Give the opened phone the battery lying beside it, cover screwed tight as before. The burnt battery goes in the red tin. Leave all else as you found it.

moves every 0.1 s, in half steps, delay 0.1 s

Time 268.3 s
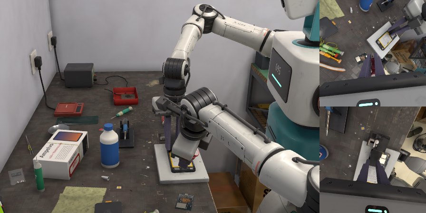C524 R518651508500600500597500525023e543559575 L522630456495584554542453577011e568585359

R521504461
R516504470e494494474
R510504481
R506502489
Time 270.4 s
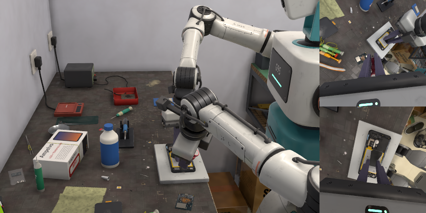C524 R524654498500600500597500525023e540559566 L522630456495584554542453577011e568585359

hold
hold
R500502500500500500491
hold
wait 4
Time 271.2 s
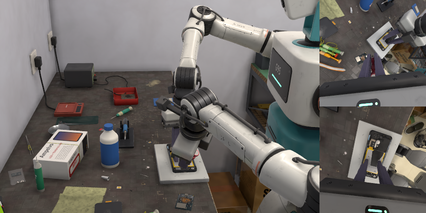C524 R524654498500600500597500525033e540559566 L522630456495584554542453577011e568585359

R500502500500500500510
R500502500500500500508
hold
hold
hold
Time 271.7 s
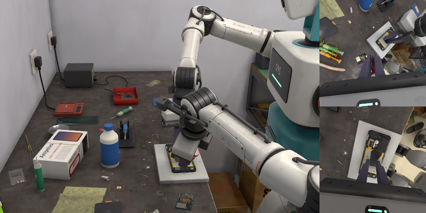C524 R524654498500600500597500525024e540559566 L522630456495584554542453577011e568585359

hold
hold
hold
hold
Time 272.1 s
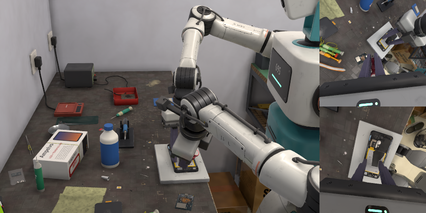C524 R524654498500600500597500525042e540559566 L522630456495584554542453577011e568585359

hold
hold
hold
R499496503
R500492506500500500469
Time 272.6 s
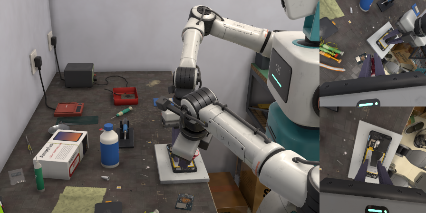C524 R524654497500600500597500525031e540559566 L522630456495584554542453577011e568585359

R499490520
R498492533
R498496544
R498498548
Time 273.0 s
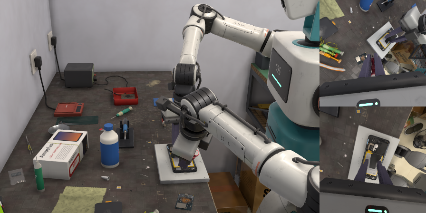C524 R524652502500600500597500525031e542558570 L522630456495584554542453577011e568585359

R499500550
R498500548
R499500539
R500500526
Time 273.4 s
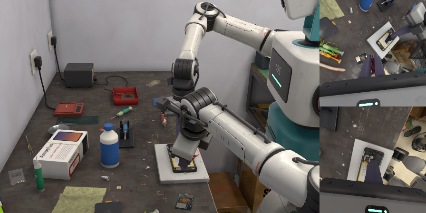C524 R523652513500600500597500525000e546558580 L522630456495584554542453577011e568585359

R499500513
hold
R500504500
R499510498
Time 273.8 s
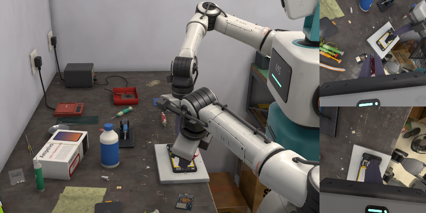C524 R523652516500600500597500525000e547559583 L522630456495584554542453577011e568585359

R499510498
R500506500
R500504500
R500506500
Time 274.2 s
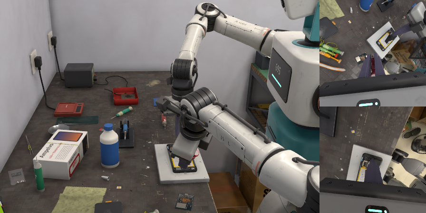C524 R523654516500600500597500525000e547559582 L522630456495584554542453577011e568585359

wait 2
R501510502
R501514502
R501516502
R501518502
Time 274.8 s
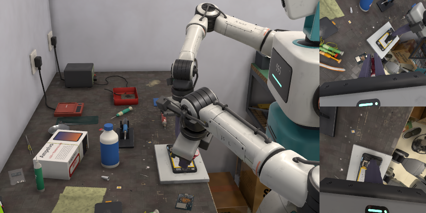C524 R523654516500600500597501525000e547560582 L522630456495584554542453577011e568585359

hold
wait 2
R501522502
R501526502
R501530502
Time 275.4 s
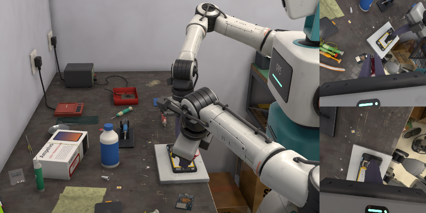C524 R523654516499600500597501525000e546560582 L522630456495584554542453577011e568585359

R501534502
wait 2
R501530502
R501524502
R501520502
R501514502
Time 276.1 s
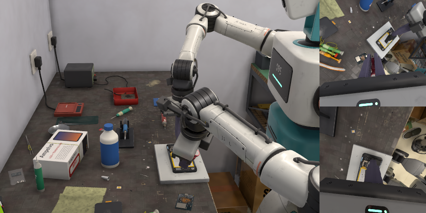C524 R523654516500600500597500525000e546560582 L522630456495584554542453577011e568585359

R501508502
R501504502
hold
hold
R501492502
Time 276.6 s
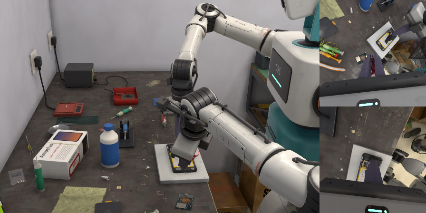C524 R523654516500600500597500525000e546560582 L522630456495584554542453577011e568585359

R501480502
R500474500
R502474499497500499500e509482505
R504470500489494500500
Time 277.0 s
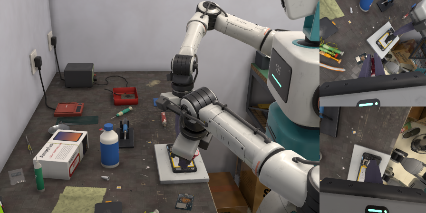C524 R523650516500600500597500525000e547558583 L522630456495584554542453577011e568585359

R509466501477484503500
R515474500460472508500
R522484500444462512500
R526486500434456518500 L499502507497498499500
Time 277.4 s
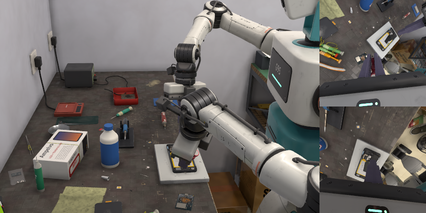C524 R526643516498597476591511539000e556559595 L522630456495584554542453577011e569584359

R526486500432458525500 L497502514495494498500
R522486502437466532500 L494504524494490496500
R521486504443472534500 L495506530493486494500
R517486506450476535500 L493506535491484493500
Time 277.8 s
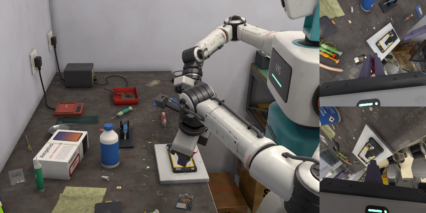C524 R531640516494573432571551548000e580576618 L521631460495586551536454581011e565584362

R516486507454482536500e577540521 L492506540488482492500
R516486507459486536500e565536512 L491508542488482492500
R516486507461490537500e552528507 L492508544488482492500
R515486505461494537500e538518504 L492506544488480492500
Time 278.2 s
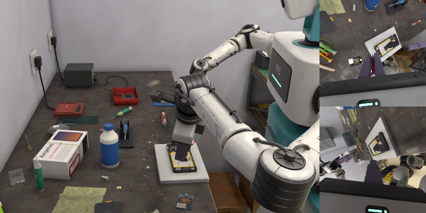C524 R535637518488543411548582533000e598586623 L519632469494590542522460589011e553584371

R515486505459496538500e527518502 L493508546487478490500
R513484495463498537500e510526498 L489508554487476488500
R510486472471502531500e498536494 L489510563484472487500
R506490446482502520500 L488510567482470488500
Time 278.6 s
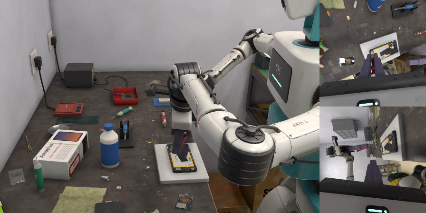C524 R538633518482512402523597508000e604590623 L517634481496595531502469595011e542581385

R502492426 L489510569481470486500
R499494416 L489510569483470485500e467482606
R498496415500500500500 L491510568484470487500e477482604
R494496421500502500500 L490508567482470488500
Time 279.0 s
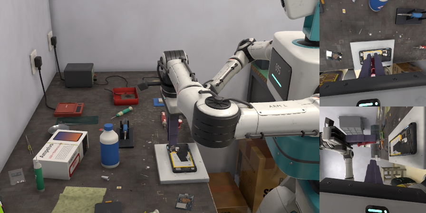C524 R538632501481505402517599502000e598600621 L515636496502599517477484596011e532577409

R485496431499506498500 L491510562485474489500
R476496445496510495500 L494512554488480492500
R462498466494516491500 L496514545491484495500
R451500479493520488500 L499514535494488496500
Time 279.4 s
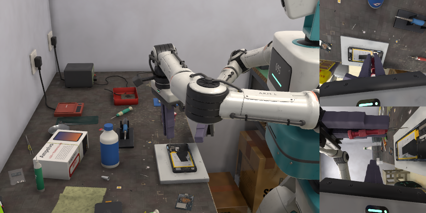C524 R533631487475503403519598499000e589609615 L513639509508599506459498591011e530576432

R446500483493522488500 L501512523
R446500485494522490500 L502510514
R448500489492522490500 L501506508
R456500492492520490500 L500504504
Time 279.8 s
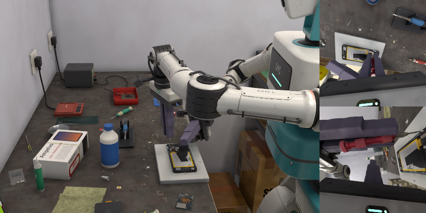C524 R522631483460501408527596490000e587619609 L514641514509599505455500589011e531577440

R470500495495514493500
R483500496499508496500
R493500499
hold
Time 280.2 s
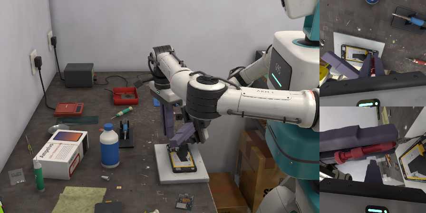C524 R516631482452500412530594484000e588625605 L514642515509599505455500590011e531578440

hold
L500502500
L498504501
L498504501
L500504500
